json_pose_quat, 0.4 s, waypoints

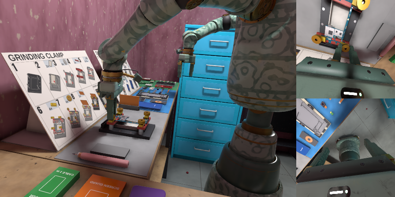R 446 -44 149, 0 0 -100, 0 -100 0, 110. L 317 578 68, 0 0 -100, -61 79 0, 22. Base. Camera -208 951 310, 67 -70 -27, -71 -70 7
{"right": {"position": [0.446, -0.044, 0.149], "rotation": [0.000, 1.000, 0.000, -0.001], "gripper": 0.110}, "left": {"position": [0.317, 0.578, 0.068], "rotation": [0.002, -0.324, 0.946, -0.001], "gripper": 0.022}, "base": [0.000, 0.000, 0.000]}

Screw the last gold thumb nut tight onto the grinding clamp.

{"left": {"rotation": [0.002, -0.315, 0.949, -0.001], "gripper": 0.035}}
